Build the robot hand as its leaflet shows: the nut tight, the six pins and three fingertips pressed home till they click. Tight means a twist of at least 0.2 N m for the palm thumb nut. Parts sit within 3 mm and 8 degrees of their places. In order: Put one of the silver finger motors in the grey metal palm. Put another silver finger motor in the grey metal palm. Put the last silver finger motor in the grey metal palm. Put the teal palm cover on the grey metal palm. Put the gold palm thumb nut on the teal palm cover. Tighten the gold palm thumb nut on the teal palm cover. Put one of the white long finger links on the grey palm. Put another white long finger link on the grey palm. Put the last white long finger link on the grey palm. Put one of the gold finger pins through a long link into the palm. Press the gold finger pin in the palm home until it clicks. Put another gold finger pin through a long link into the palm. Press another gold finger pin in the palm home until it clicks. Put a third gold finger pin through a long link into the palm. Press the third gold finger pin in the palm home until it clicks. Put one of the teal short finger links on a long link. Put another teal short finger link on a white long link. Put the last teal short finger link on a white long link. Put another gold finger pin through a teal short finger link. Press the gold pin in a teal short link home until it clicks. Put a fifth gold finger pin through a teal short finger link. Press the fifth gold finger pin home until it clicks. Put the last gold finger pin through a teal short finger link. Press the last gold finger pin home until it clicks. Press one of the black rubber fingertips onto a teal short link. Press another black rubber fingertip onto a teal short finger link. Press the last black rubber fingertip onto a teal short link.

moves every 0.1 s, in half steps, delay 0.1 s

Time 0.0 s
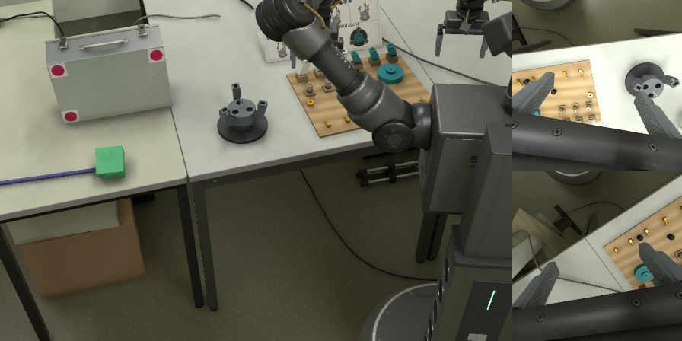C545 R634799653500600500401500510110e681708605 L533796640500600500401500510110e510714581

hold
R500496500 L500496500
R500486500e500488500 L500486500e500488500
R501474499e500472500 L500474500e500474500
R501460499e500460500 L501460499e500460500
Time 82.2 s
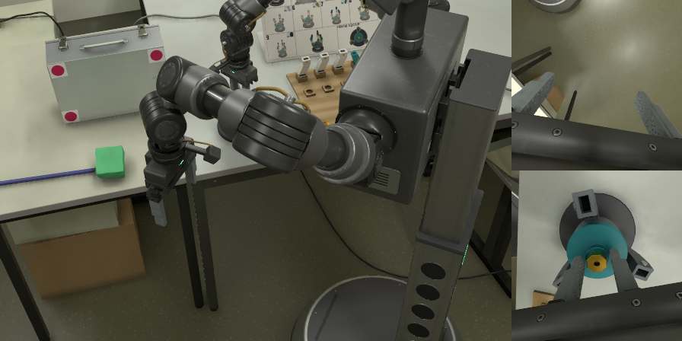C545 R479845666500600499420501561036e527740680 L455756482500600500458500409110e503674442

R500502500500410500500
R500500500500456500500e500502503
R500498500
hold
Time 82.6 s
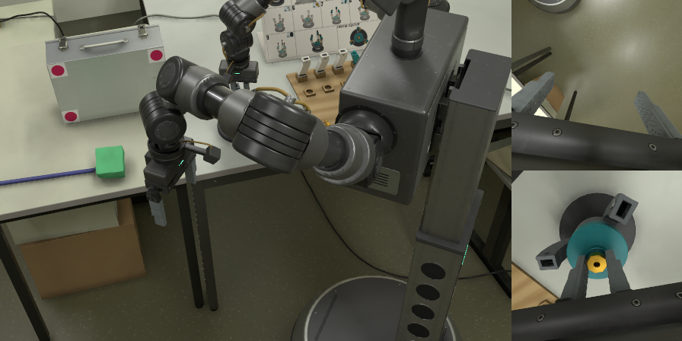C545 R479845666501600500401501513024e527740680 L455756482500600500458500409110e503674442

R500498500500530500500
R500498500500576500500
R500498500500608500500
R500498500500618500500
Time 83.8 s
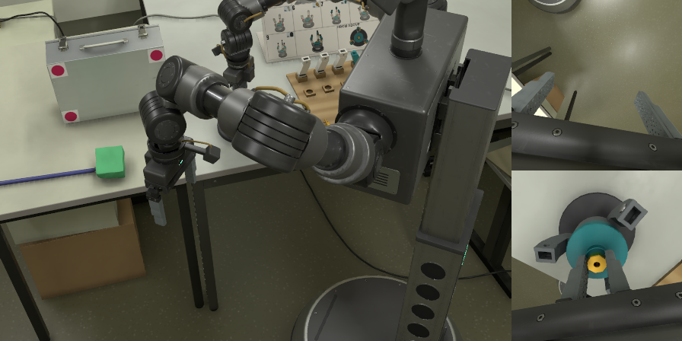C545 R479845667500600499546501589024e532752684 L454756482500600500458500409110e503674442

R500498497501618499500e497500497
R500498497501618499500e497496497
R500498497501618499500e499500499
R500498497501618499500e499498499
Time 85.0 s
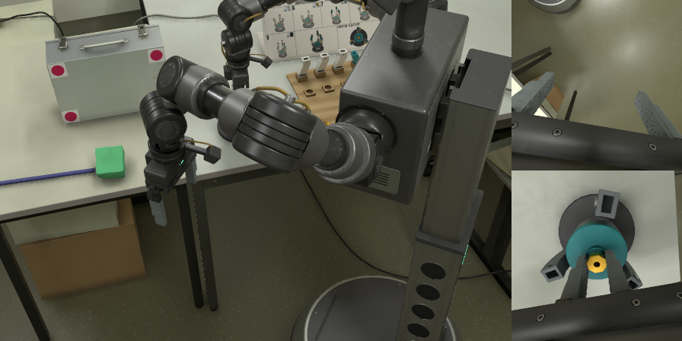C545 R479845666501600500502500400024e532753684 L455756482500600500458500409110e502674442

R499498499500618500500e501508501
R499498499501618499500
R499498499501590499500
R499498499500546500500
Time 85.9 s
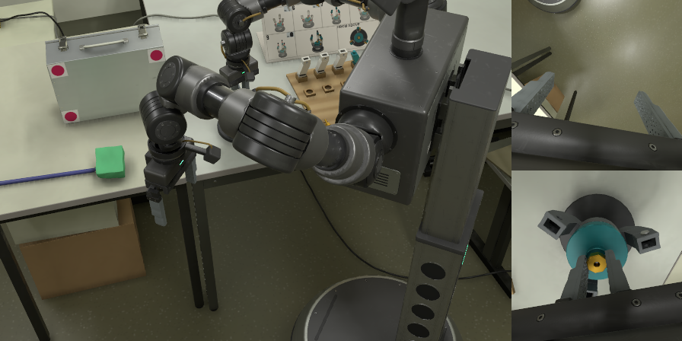C545 R479845666501600499421500439024e532756684 L455756482500600500458500409110e503674442

hold
R500500500500488500500
R500502500500448500500
R500502500500406500500
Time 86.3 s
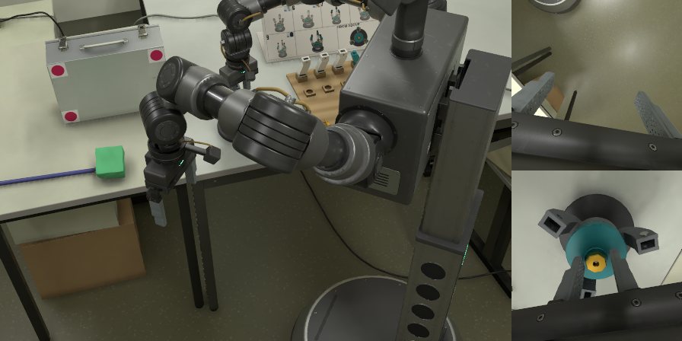C545 R479845666500600499425500434036e532756684 L455756482500600500458500409110e503674442

R500500500499384501500e493476499
R500498500499380501500
R500498500499380501500
R500500500500378500500
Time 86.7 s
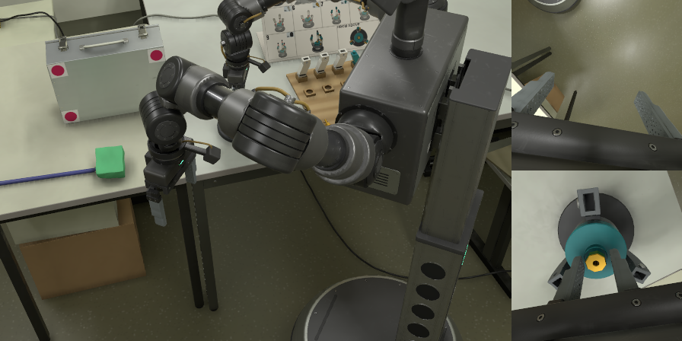C545 R479845666500600499496499400036e531752683 L455756482500600500458500409110e503674442

R500500500500380500500e494474494
R501500501499380501500
R501498501499380501500e490470496
R501498501499378501500
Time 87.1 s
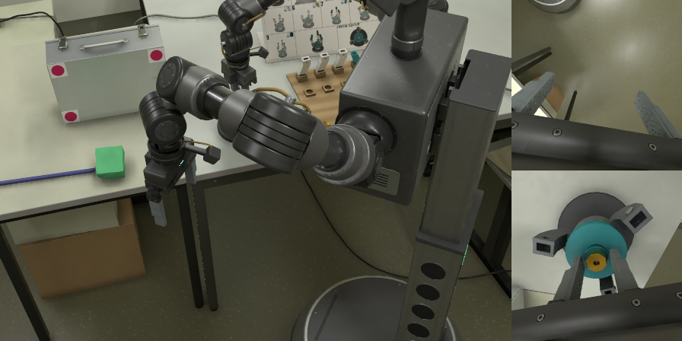C545 R479845666500600499573499431036e530747683 L454756482500600500458500409110e503674442

R500498500499378501500
R501502499500380500500
R500498500501380501500
R500500500499380501500e494484494
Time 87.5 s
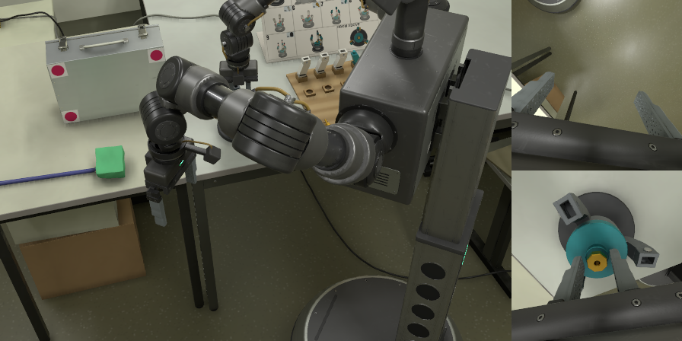C545 R479845666500600499600500500036e528742681 L455756482500600500458500409110e502674442

R500498500499380501500e500498500 Le501500499
R500500500499380501500
R500500500499380501500e500500503
R500500500500380500500e499504501
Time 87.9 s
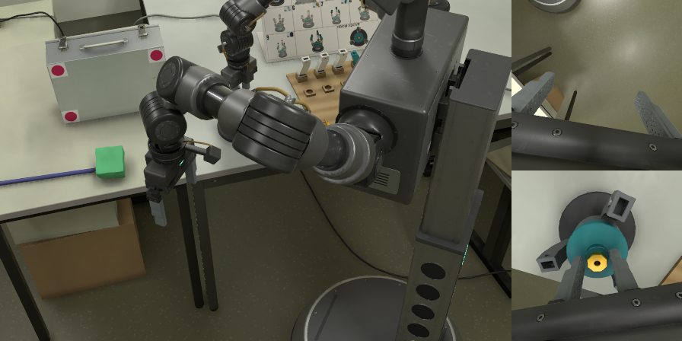C545 R479845666500600499557501582036e527740680 L455756482500600500458500409110e503674442

R501500501500380500500
R500500500499380501500e499496499
R500498500499378501500e503504503
R501500501499392501464
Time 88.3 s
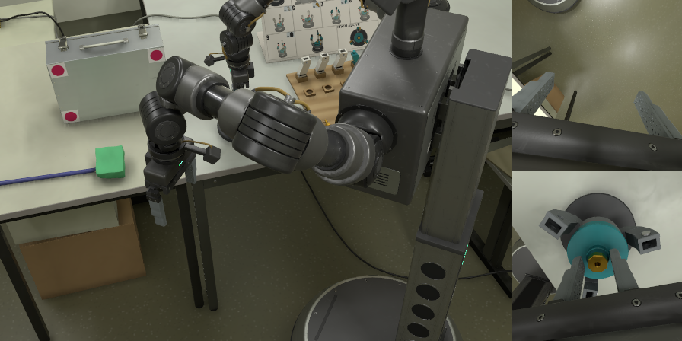C545 R479845666500600499486501599036e527740680 L455756482500600500458500409110e503674442

R500500500500430500500
R500500500
R500500500500496500500
R500500500500510500500
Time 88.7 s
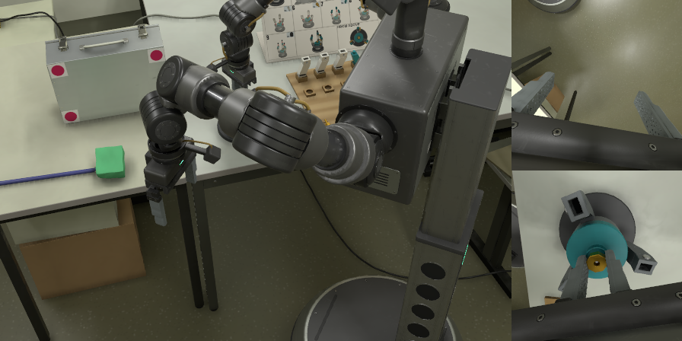C545 R479845666501600499439501579024e527739680 L455756482500600500458500409110e503674442

R500500500500550500500
R500500500500592500500
R500500500500612500500
R500500500500614500500
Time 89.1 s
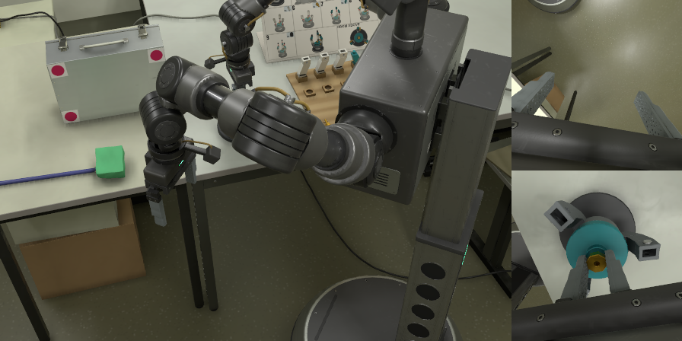C545 R479845666501600499477501597024e528742681 L455756482500600500458500409110e503674442

R499500499501614499500
R499500499501616499500
R499500499501616499500
R500500497500614500500
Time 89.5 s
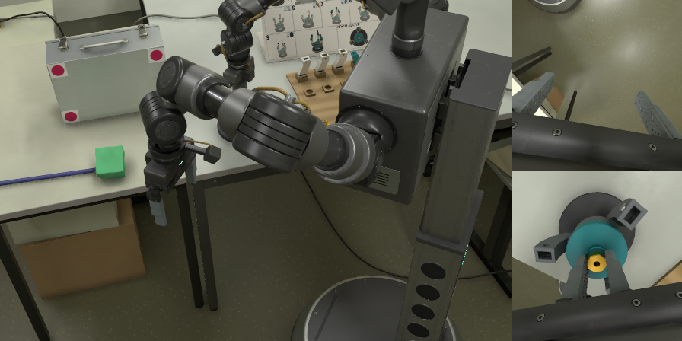C545 R479845666500600499555501583024e530747683 L455756482500600500458500409110e503674442

R500500497501614499500
R500500497501612499500e503516500
R500500497501614499500
R500500497501614499500e501506499
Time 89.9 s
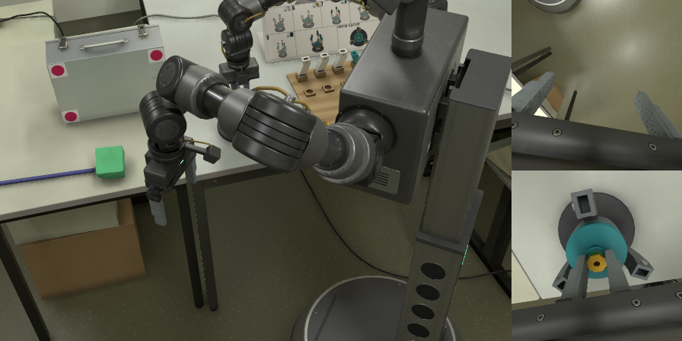C545 R479845667500600499598500518024e532752684 L455756482500600500458500409110e503674442

R500500497501614499500
R499500499501608499500e497496497
R499500499500584500500
R499500499500556500500
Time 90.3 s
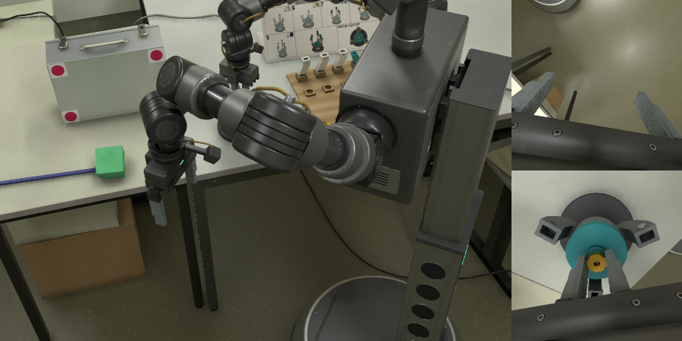C545 R479845667500600500582500443024e532754684 L455756482500600500458500409110e502674442

R499500499500542500500
R499500499500538500500e499500499
R499500499500538500500e494492497
R499500499500538500500
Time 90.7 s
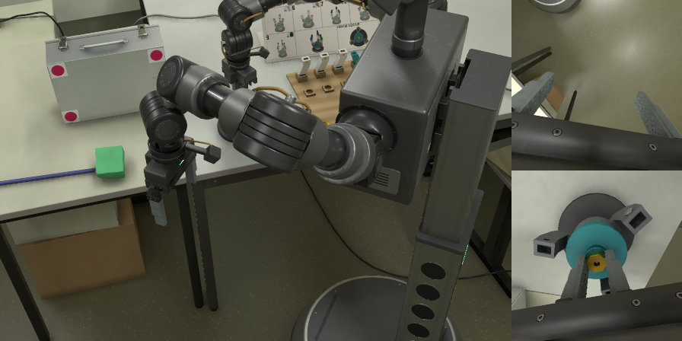C545 R479845667500600500561500421024e532754684 L455756482500600500458500409110e503674442

R499500499500540500500e500496500
R499500499500540500500
R499500499500540500500
R499500499500536500500
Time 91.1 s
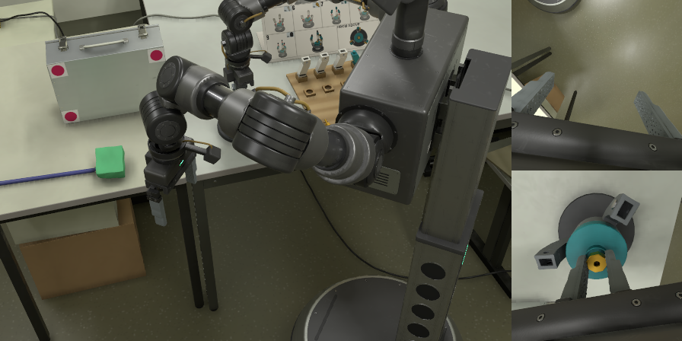C545 R479845666500600500538500407024e532753684 L455756482500600500458500409110e503674442

R499500499500528500500
R499500499500520500500e494496497
R499500499500516500500
R500500500500494500500e500506500
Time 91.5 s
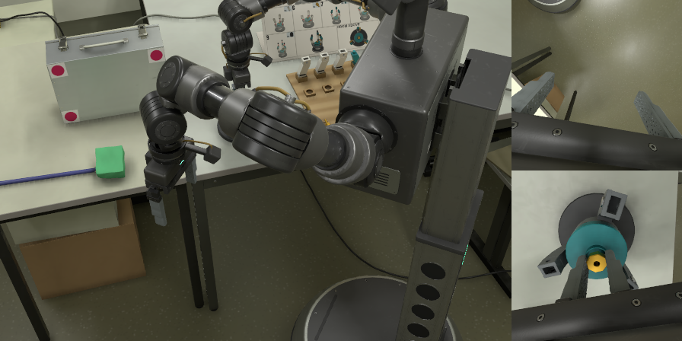C545 R479845666500600500521500402024e532754684 L455756482500600500458500409110e503674442

Re500510500
hold
hold
hold
R500500500500498500516
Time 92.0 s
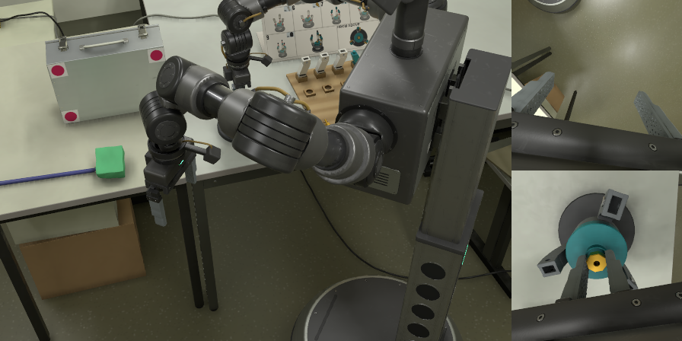C545 R479845666500600500524500403024e532755684 L455756482500600500458500409110e502674442

hold
hold
hold
hold
hold
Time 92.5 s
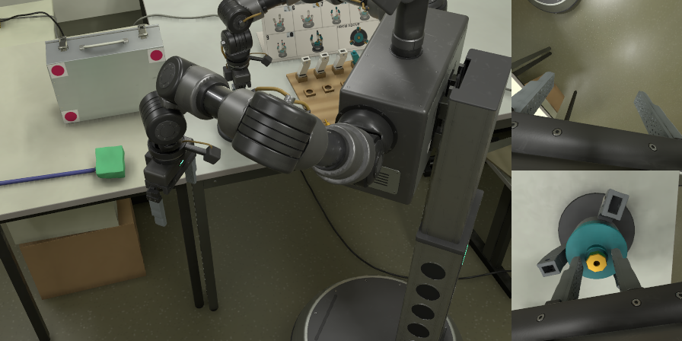C545 R479845666500600500524500403040e532755684 L455756482500600500458500409110e502674442

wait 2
R500488500
R501476501e503474506
R504460504500502500500e507456510
R510450510500508500500e507444513
R523450525500520500500e522444524
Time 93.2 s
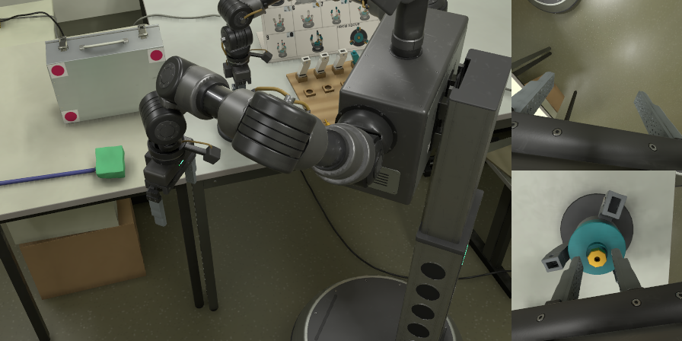C545 R479841667500600500524500403040e532750685 L454756482500600500458500409110e503674442

R540460545500532500503e540448536
R561480567500548500500e563472550
R574496582500562500500e579496557
R584510592499570499500e589508555
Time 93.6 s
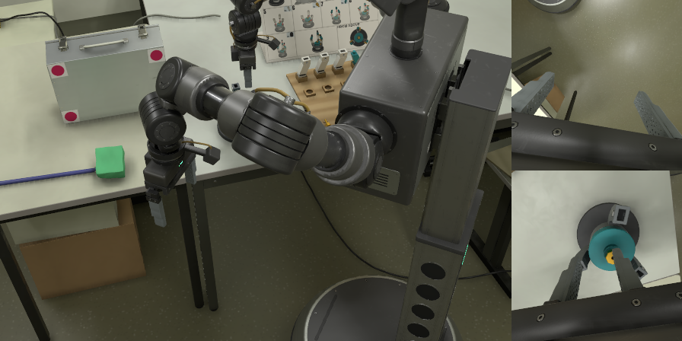C545 R485833673499600500508500400043e540740691 L454756482500600500458500409110e503674442

R587512595500572500500
R587512595500570500500
R588512593500572500500
R587512595500572500500
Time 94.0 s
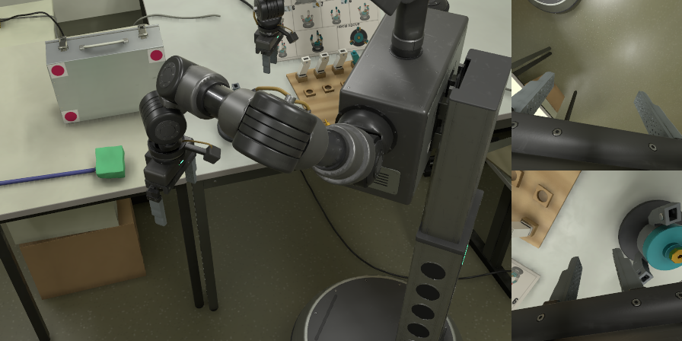C545 R504835694500600500454500411043e559743702 L455756482500600500458500409110e503674442

R584514592500570500500
R581518589501568499500
R574522582501562499500e562508510
R558526564500550500500e543510508
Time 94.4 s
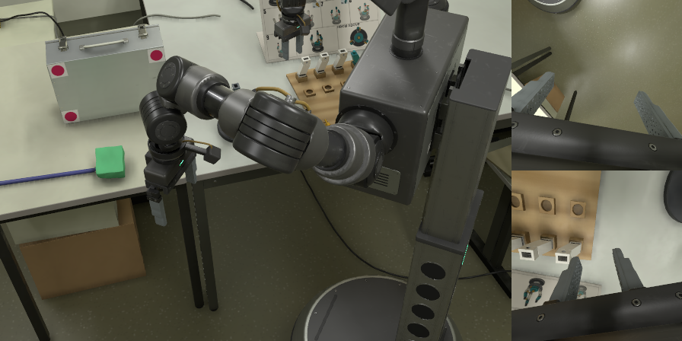C545 R520838710500600500420499440043e577746707 L455756482500600500458500409110e503674442

R542530543500534500500e527510504
R522528524500518500500
R512522511501508499500
R503512503
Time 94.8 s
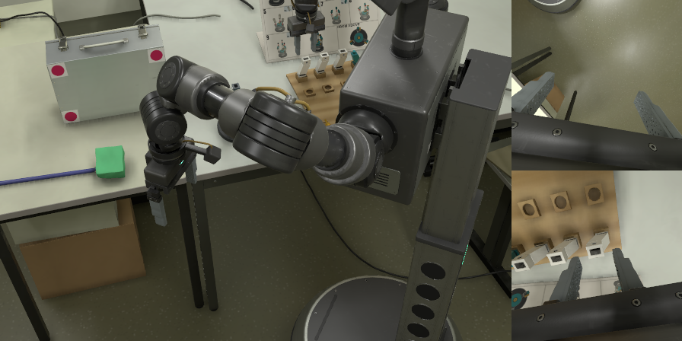C545 R531844723500600500405500469043e583748708 L455756482500600500458500409110e503674442

R500504500
R499500499501500501500
hold
hold
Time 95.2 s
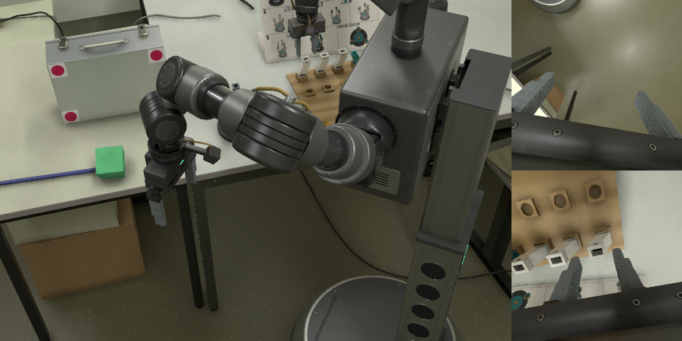C545 R531846723500600500404500470043e583749708 L455756482500600500458500409110e503674442

R500510500
R501520501
R501534501497500500500
R500540500
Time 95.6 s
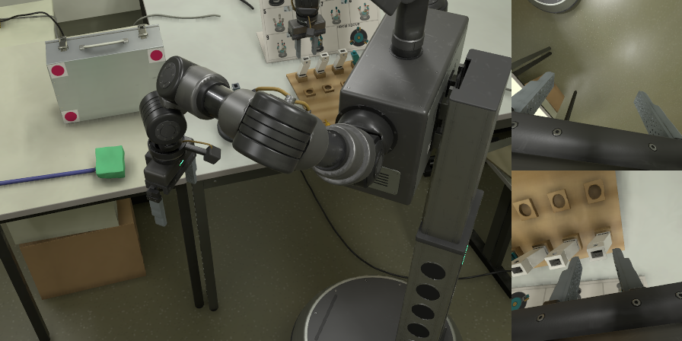C545 R531848723500600501404500470043e583750708 L455756482500600500458500409110e503674442

R500536500
R499522501
R500510500
hold
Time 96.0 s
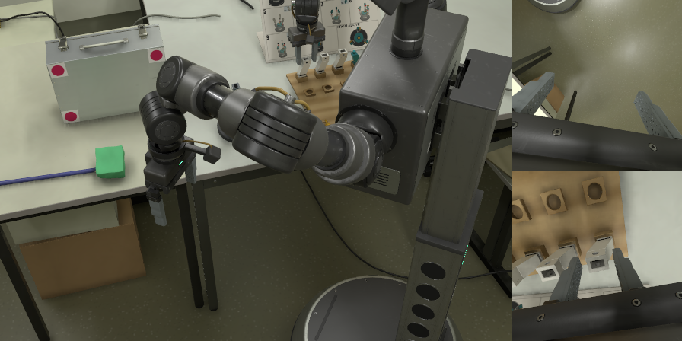C545 R531854723500600499404500471043e581753707 L455756482500600500458500409110e503674442

hold
R500500500500502500460
R500500500500502500460
R500500500500500500460
